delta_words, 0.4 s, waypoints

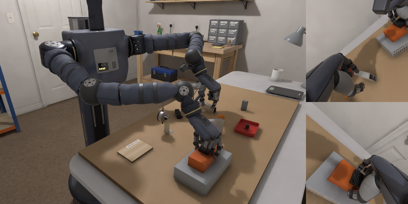R 186 441 563, -3 100 -5, 76 -1 -66, 34, tips 16 13 124, 15 79 125, 6 45 62, -10 43 56, -22 41 51. L 247 381 814, 0 100 0, -75 0 67, 16, tips 15 -25 124, 15 -69 126, 6 -43 74, -10 -40 66, -21 -39 60. Base. Camera 1282, 0 41 91, 100 -1 0

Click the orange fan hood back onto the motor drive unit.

R left 1 up 4 near 1 tipleft 1 close 15t502535491i504466490m500500500r500500500l500500500 L right 2 down 1 near 2 tipaway 0 close 1t500500500i499501500m500500500r500500500l499500500 B500500500
